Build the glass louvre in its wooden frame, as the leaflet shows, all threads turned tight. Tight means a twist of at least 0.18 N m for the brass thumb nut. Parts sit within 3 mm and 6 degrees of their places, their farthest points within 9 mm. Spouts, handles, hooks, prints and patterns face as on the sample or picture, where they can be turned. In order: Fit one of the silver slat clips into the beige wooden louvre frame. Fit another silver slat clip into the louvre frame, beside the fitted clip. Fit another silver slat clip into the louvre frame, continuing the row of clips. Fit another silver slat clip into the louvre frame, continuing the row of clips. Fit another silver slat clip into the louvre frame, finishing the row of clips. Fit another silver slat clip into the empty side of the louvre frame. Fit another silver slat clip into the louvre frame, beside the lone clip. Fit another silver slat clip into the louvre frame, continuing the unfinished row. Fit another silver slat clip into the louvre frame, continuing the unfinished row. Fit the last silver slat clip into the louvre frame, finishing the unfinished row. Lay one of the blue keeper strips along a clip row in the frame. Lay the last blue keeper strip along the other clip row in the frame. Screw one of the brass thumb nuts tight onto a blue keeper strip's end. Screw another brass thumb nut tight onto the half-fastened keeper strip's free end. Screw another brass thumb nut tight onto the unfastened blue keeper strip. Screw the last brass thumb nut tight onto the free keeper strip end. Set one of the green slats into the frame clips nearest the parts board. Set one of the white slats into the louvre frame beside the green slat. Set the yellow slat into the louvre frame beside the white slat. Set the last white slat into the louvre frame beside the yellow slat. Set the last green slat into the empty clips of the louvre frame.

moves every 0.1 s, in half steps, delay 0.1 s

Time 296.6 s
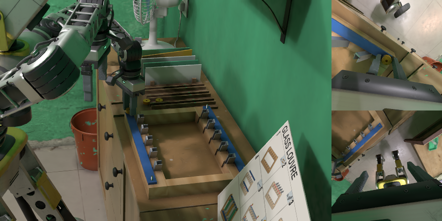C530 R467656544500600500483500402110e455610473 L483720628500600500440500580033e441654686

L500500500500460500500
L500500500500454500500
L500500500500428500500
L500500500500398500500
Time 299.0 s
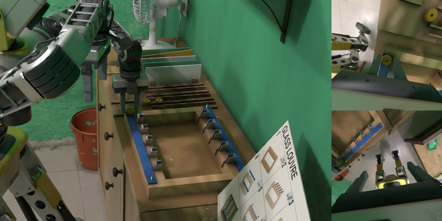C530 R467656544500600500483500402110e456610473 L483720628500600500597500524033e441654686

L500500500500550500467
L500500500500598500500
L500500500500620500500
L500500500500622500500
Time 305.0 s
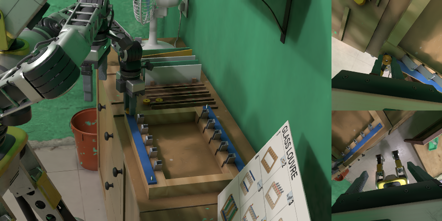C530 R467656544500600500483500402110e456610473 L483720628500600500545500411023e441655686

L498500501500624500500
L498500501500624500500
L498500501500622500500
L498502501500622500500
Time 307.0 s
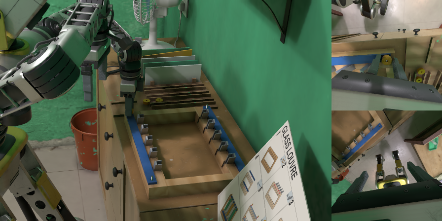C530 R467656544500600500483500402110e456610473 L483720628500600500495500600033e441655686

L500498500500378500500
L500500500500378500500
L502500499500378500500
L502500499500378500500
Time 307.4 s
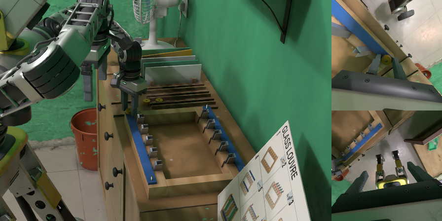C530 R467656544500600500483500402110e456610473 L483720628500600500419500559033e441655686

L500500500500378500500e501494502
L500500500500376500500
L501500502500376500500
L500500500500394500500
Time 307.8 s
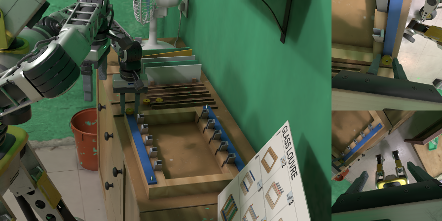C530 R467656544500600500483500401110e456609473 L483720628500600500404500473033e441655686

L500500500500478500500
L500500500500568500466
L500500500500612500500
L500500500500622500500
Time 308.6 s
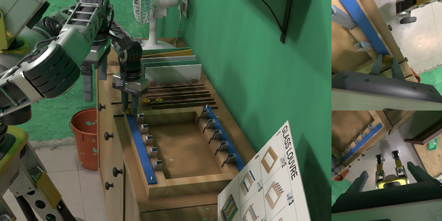C530 R467656544500600500483500402110e456609473 L483720628500600500420500560025e441655686

L500500500498624501500
L500500500498622501500
L498500501498622501500
L498500501498606501500
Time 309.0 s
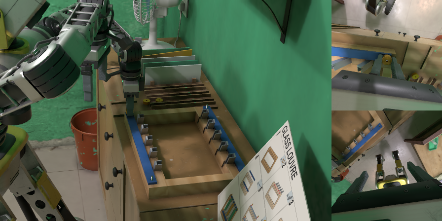C530 R467656544500600500483500402110e456609473 L483720628500600500497500600025e441655686

L498500501498524501500
L498500501498436501510
L498500501498390501508
L500500500500378500500
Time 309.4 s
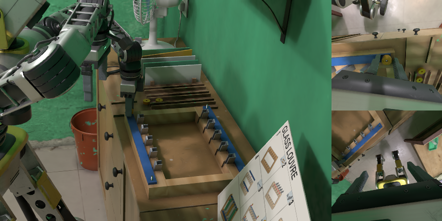C530 R467656544500600500483500402110e456609473 L483720628500600500497500600034e441655686

L502500499500378500500
L502500499500380500500
L500500500500382500500
L498500501500382500500
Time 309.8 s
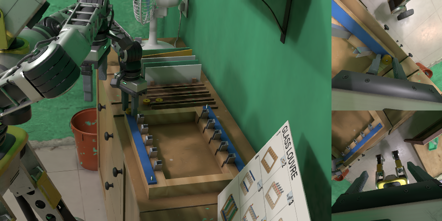C530 R467656544500600500483500402110e456609473 L483720628500600500421500561033e441655686

L500500500500380500500
L500500500500380500500
L500500500500380500500
L500500500500388500500
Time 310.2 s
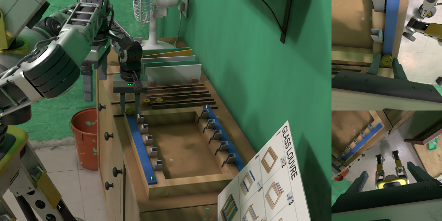C530 R467656544500600500483500402110e456609473 L483720628500600500402500479033e441655686

L500500500500430500500
L500500500500474500500
hold
hold
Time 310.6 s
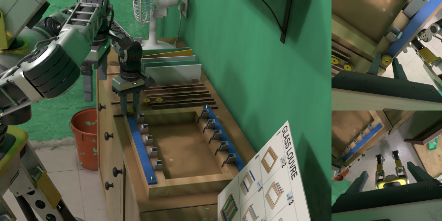C530 R467656544500600500483500402110e456609473 L483720628500600500420500440033e441655686

L500500500500548500467
L500500500500596500500
L500500500500618500500
L500500500500620500500
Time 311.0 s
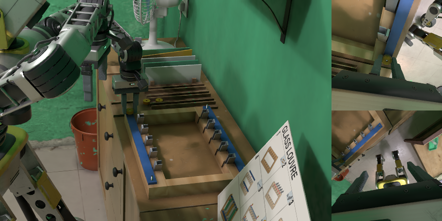C530 R467656544500600500483500402110e456609473 L483720628500600500402500480025e441655686

L500500500500620500500
L500500500500500500500
hold
hold
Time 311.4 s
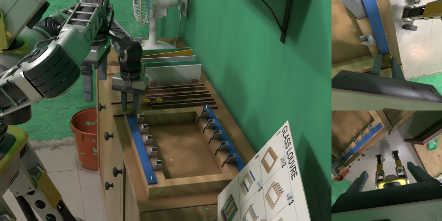C530 R467656544500600500483500402110e456609473 L483720628500600500401500516025e441655686

hold
hold
L500500500500502500500
L500500500500526500500
L500500500500556500500
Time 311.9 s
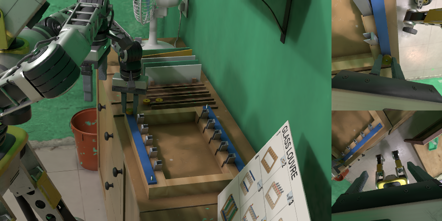C530 R467656544500600500483500402110e456609473 L483720628500600500401500515025e441655686

L500500500500572500500
L500500500500572500500
L500500500500488500500
hold
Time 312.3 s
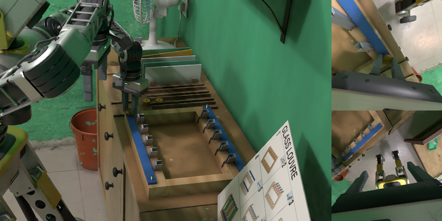C530 R467656544500600500483500402110e456609473 L483720628500600500416500554024e441655686

hold
hold
hold
L500500500500498500510
hold
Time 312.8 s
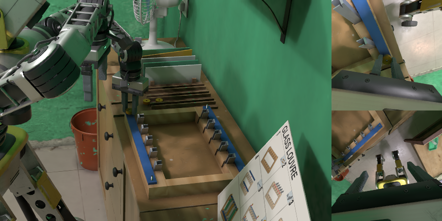C530 R467656544500600500483500402110e456609473 L483720628500600500408500538023e441655686

L500498500
L500486500
L501472504500498500500
L508464523500490500500
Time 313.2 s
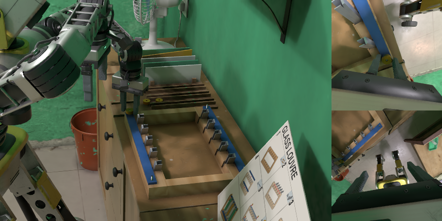C530 R467656544500600500483500402110e456609473 L483719628500600500407500538033e441655686

L517468547500480500500
L524492568500470500500
L527514580500466500500
L527526588500464500500
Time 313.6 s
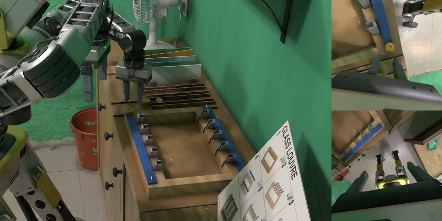C530 R467656544500600500483500402110e456609473 L486714637500600500403500525033e436647687

L529526586500464500503
L528524582500466500500
L524522575500470500500
L519516557500478500500
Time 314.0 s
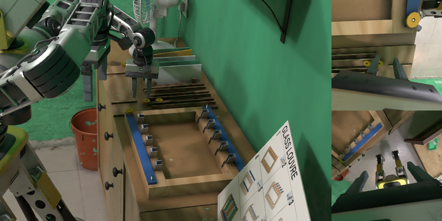C530 R467656544500600500483500402110e456609473 L492719655500600500400500499036e432642687

L512510535500486500500
L507506517502492499500
L504504509502496499500
hold
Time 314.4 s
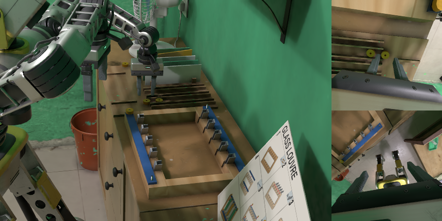C530 R467656544500600500483500402110e456609473 L495722664500600500401500487036e432642687

hold
hold
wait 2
L502514499
L503530498
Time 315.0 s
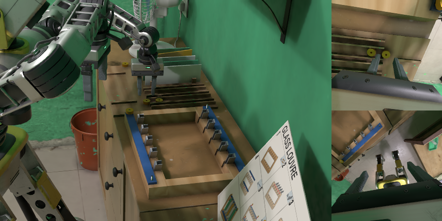C530 R467656544500600500483500402110e456609473 L495722664500600500401500486036e432642687

L502538499
L500534500
L500524500
L501514502500500500463
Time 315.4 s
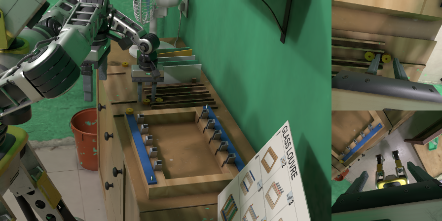C530 R467656544500600500483500402110e456609473 L496729664500600500401500486036e434645687

hold
hold
hold
L500498500
L500484500
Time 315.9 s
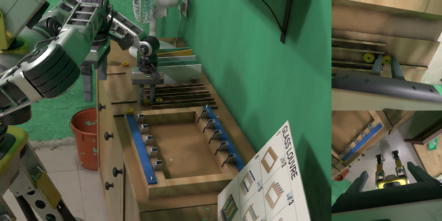C530 R467656544500600500483500402110e456609473 L496730664500600500401500486024e435646687

L501464497500498500500
L501434487500492500500
L503416472500482500500
L504424442500462500500
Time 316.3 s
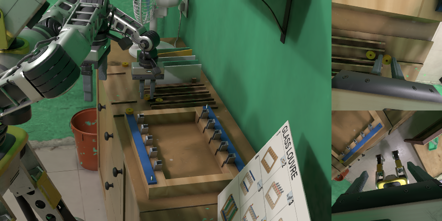C530 R467656544500600500483500402110e456609473 L496723663500600500401500484024e433643687

L507448413500444500500
L509474395500434500500
L510490390500428500500
L509498388500426500500e577588471
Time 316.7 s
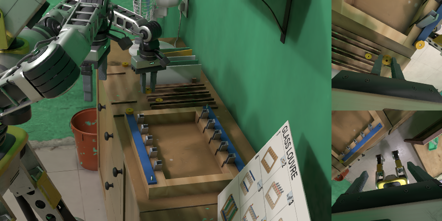C530 R467656544500600500483500402110e456609473 L497711647500600500413500450024e438649687

L509498388500426500500e581580460
L511498387500426500500e586578445
L511498387498424501500e587570432
L508500386498424501500e585546429
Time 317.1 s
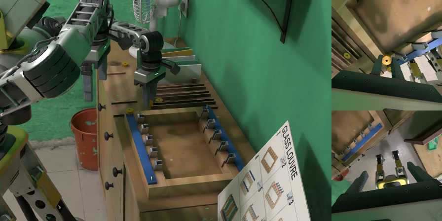C530 R467656544500600500483500402110e456609473 L499710623500600500451500413024e455667678

L508498386500426500500e585516429
L509498388500426500500e583496423
L509498388500426500500e578484422
L509498388500426500500e571476419
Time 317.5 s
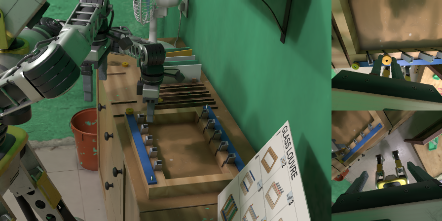C530 R467656544500600500483500402110e456609473 L501710599500600500503500400024e473673662

L509498388500426500500e565472413
L509498388499426498500e556480407
L509498388499426498500e548478403
L509498388499426498500e538486398
